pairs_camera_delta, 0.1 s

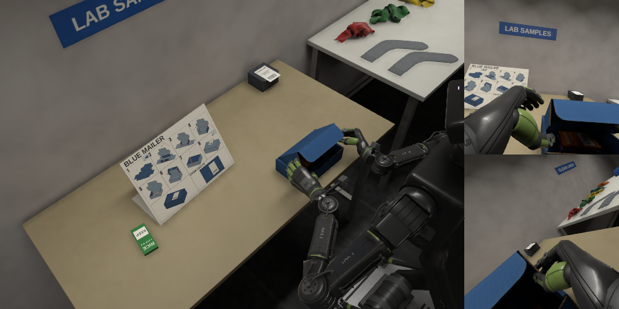R 430 -80 1636, -90 -13 42, 33 -83 45, 1, tips 16 37 124, 23 54 127, 5 51 124, -12 50 121, -28 49 110. L 270 51 1476, 14 -29 95, 81 58 5, 63, tips 15 -7 124, 21 -85 125, 4 -85 125, -12 -86 121, -27 -87 109. Base. Camera 2186, -7 -65 -76

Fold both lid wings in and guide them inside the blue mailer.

R: position x=+0 y=+1 z=+1 rotation rx=+0.0 ry=+0.0 rz=-0.4 grip=-1 thumb thumb_x=+0 thumb_y=+10 thumb_z=-3 index index_x=-2 index_y=-13 index_z=-5 middle middle_x=-1 middle_y=+0 middle_z=+0 ring ring_x=+0 ring_y=+0 ring_z=+0 | L: position x=+0 y=-8 z=-5 rotation rx=-6.0 ry=+0.3 rz=+10.2 thumb thumb_x=+0 thumb_y=+0 thumb_z=+0 index index_x=+0 index_y=-1 index_z=+0 middle middle_x=+0 middle_y=+1 middle_z=+0 little little_x=+0 little_y=+0 little_z=+0 | base forward=+0 left=+0 turn_left=+0.0
